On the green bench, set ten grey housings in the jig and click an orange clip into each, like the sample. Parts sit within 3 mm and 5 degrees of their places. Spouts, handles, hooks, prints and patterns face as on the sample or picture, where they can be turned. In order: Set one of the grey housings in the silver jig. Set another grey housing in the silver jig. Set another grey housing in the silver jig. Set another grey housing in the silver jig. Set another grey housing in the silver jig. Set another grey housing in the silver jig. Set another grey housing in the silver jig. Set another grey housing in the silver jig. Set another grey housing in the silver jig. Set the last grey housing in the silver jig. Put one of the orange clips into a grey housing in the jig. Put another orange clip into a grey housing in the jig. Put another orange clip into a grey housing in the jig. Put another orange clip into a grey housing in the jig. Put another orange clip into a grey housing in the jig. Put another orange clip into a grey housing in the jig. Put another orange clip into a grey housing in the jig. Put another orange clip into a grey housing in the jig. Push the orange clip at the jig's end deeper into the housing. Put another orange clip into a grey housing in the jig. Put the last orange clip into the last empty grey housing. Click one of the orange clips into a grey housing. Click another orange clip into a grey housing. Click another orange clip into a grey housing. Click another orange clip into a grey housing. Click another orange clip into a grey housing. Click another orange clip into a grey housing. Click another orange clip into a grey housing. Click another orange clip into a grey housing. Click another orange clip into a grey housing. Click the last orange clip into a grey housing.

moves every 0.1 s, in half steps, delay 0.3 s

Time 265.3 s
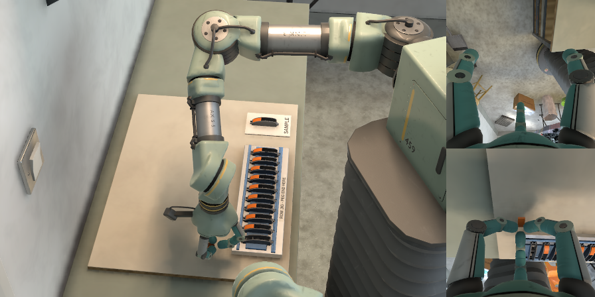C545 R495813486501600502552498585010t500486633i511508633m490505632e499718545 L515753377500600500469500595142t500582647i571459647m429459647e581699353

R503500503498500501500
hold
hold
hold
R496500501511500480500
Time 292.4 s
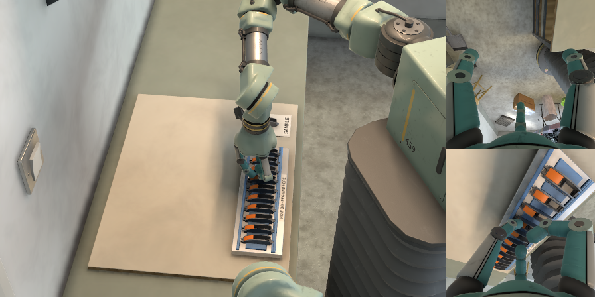C545 R519809539500600500599500489013t500495650i516510609m484510608e527720601 L515753377500600500469500595142t500582647i571459647m429459647e581699353

R505502532
R503506520
R503512510
R502516501
R502516499
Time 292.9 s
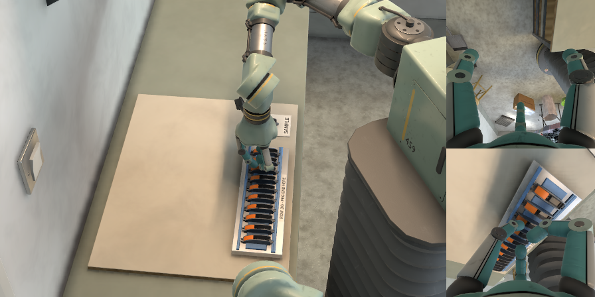C545 R519808545500600500600500490010t500499647i516510609m484510608e534719607 L515752377500600500469500595142t500582647i571459647m429459647e581699353

R504516499
R504514501
hold
Rt500496503
Rt500495503
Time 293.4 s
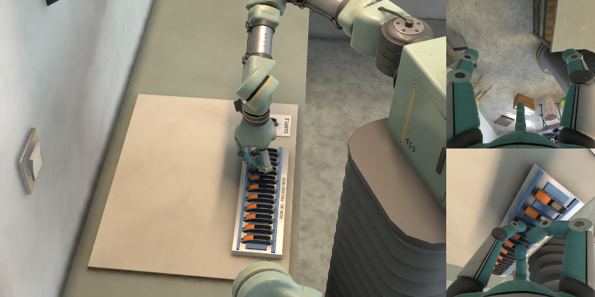C545 R519811546499600500600501490011t500503645i516510609m484510608e534720607 L515753377500600500469500595142t500582647i571459647m429459647e581699353

Rt500494504
hold
R508502500t500493505
R508496500
R509490502t500492505
R505486505
R506484513
R506484521t500503498
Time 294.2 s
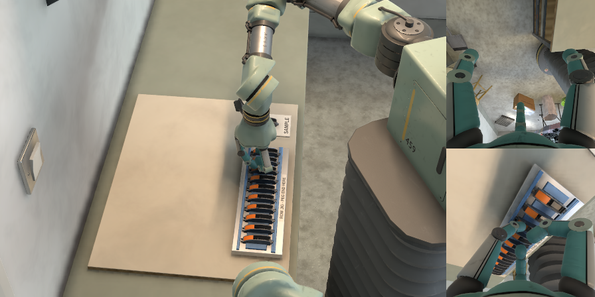C545 R519810546500600500600500490010t500501646i516510609m484510608e534720607 L515753377500600500469500595142t500582647i571459647m429459647e581699353

R506490531500502500500
R508496535t500504498
R506504529t500502499
R505508519
R502512508
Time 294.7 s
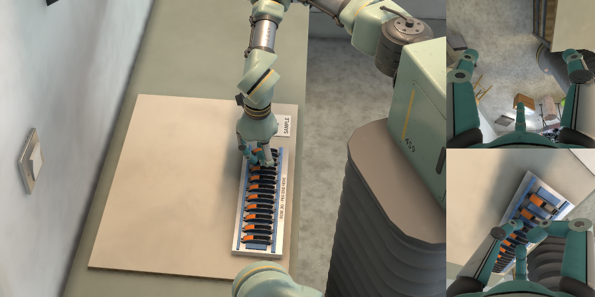C545 R520808550500600500599500490010t500498648i516510609m484510608e540719611 L515753377500600500469500595142t500582647i571459647m429459647e581699353

R501516504
R502516499
R504516501
R506514500
Rt500497502
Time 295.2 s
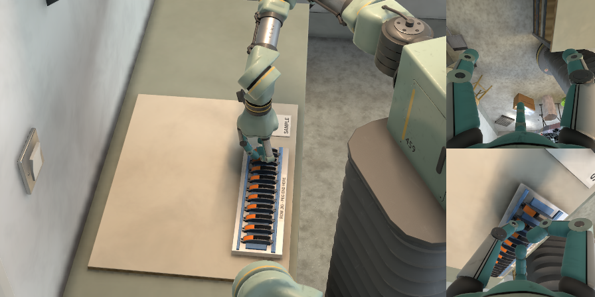C545 R520810553500600500599500490010t500501646i516510609m484510608e542720613 L515753377500600500469500595142t500582647i571459647m429459647e581699353

Rt500496503
hold
Rt500495504
R510510499t500494504
R510502499t500493505
R511496501t500492505
R509490502
R505486505t500493504
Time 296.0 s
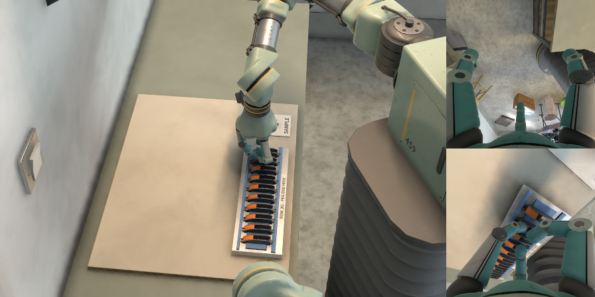C545 R520811553499600500599501489011t500503644i516510609m484510608e541720612 L515753377500600500469500595142t500582647i571459647m429459647e581699353

R504484514
R504486524t500502499
R505490532t500505497
R506496536
R506502529
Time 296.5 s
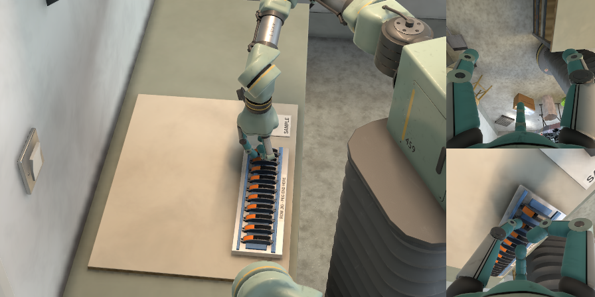C545 R521809554500600500599500489013t500495650i516510609m484510608e543720613 L515753377500600500469500595142t500582647i571459647m429459647e581699353

R506508521
R503512510
R501516504
R502516499
R504516499
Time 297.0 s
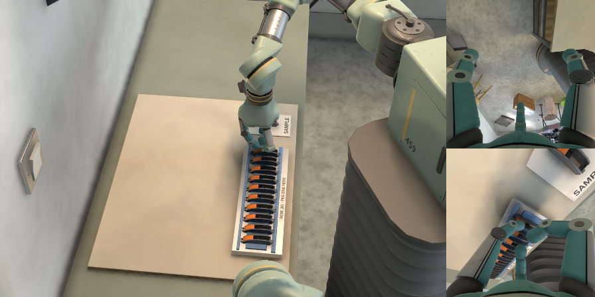C545 R521809561500600500599500489009t500500647i516510609m484510608e550720617 L515752377500600500469500595142t500582647i571459647m429459647e581699353

hold
hold
Rt500496503
hold
Rt500495504
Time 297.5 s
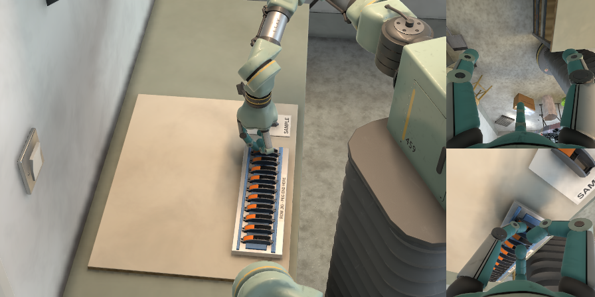C545 R520811561499600500599501490012t500504644i516510609m484510608e550720617 L515753377500600500469500595142t500582647i571459647m429459647e581699353

Rt500494504
R510500499t500493505
R510486499
R508464500t500492505
R501438502t500494503
R488412501t500501499
R476400502t500504498
R463404502
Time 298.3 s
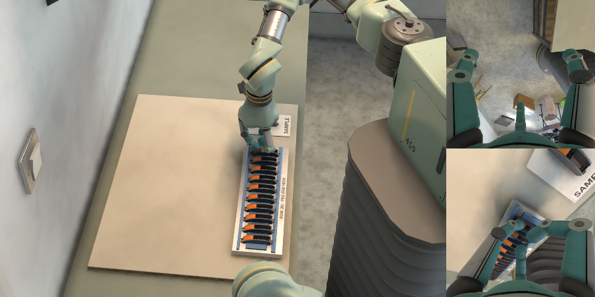C545 R521809561500600500599500489011t500497648i516510609m484510608e551720617 L515753377500600500469500595142t500582647i571459647m429459647e581699353

R457414503
R460436505
R469456502
R484476502
hold
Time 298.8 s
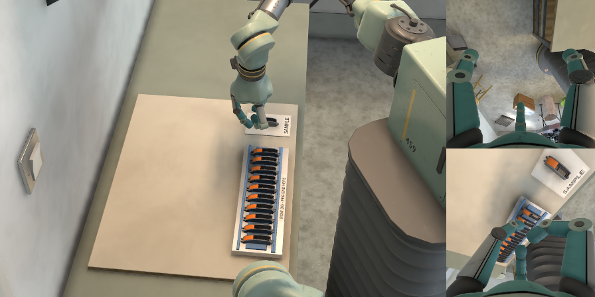C545 R516790561500600500599500489010t500499647i516510609m484510608e554718619 L515752377500600500469500595142t500582647i571459647m429459647e581699353

hold
hold
hold
hold
hold
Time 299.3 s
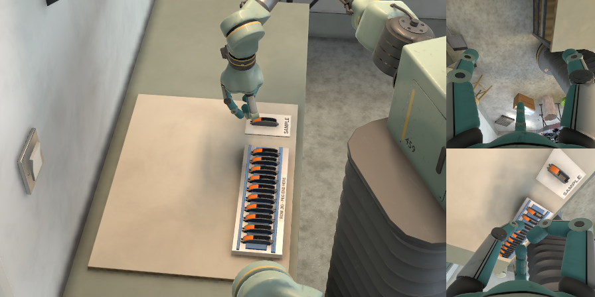C545 R511784562500600500599500489010t500500647i516510609m484510608e553717619 L515753377500600500469500595142t500582647i571459647m429459647e581699353

R501498498
hold
R503498497
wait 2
R502498499
hold
Rt500496501i501500503m499500504
Rt500477507i508505521m491504521
Rt500452508i529517537m471516537
Rt500433501i543525534m456525534
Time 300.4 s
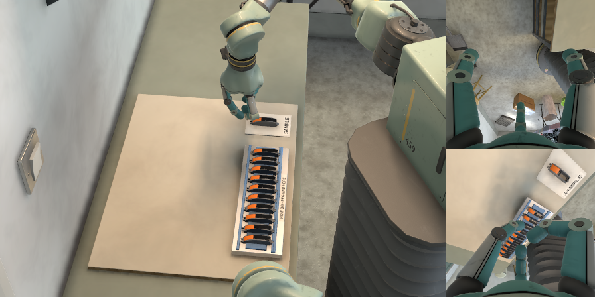C545 R511785562500600500599500489010t500500647i516510609m484510608e552717618 L515753377500600500469500595142t500582647i571459647m429459647e581699353

Rt500441494i546527518m454527518
hold
Rt500483494i516509498m485509498
Rm495503499
hold
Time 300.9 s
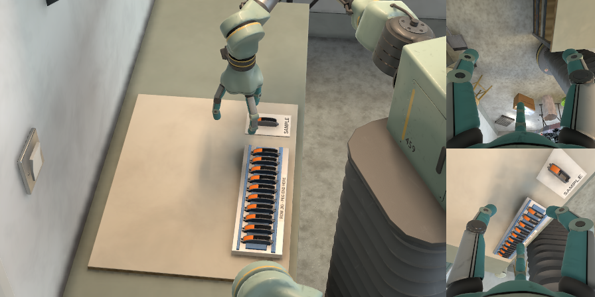C545 R511785562500600500599500489113t500435653i555532648m444532648e552717618 L515753377500600500469500595142t500582647i571459647m429459647e581699353

hold
hold
hold
hold
hold
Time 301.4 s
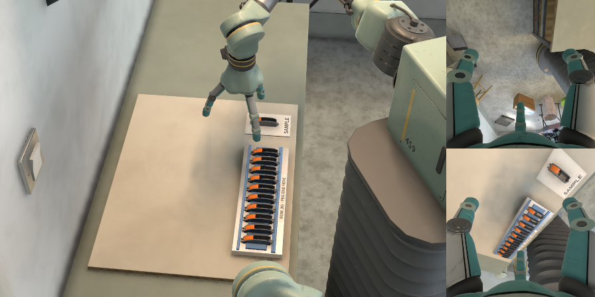C545 R511785562500600500599500489142t500418647i571541646m429541647e552717618 L515753377500600500469500595142t500582647i571459647m429459647e581699353

hold
hold
hold
hold
hold
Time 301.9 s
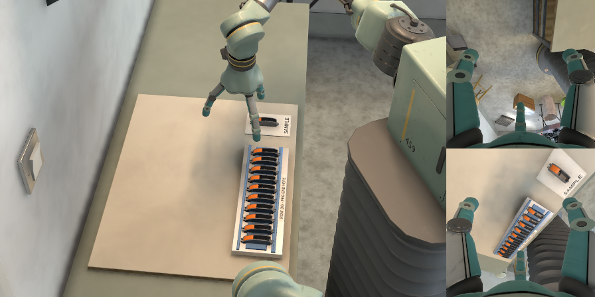C545 R511785562500600500599500489142t500418647i571541646m429541647e552717618 L515753377500600500469500595142t500582647i571459647m429459647e581699353

hold
hold
hold
hold
hold
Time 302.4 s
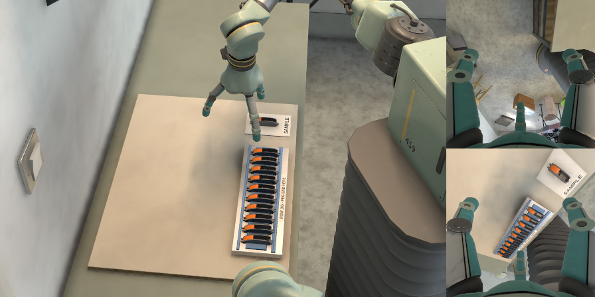C545 R511785562500600500599500489142t500418647i571541646m429541647e552717618 L515753377500600500469500595142t500582647i571459647m429459647e581699353

done
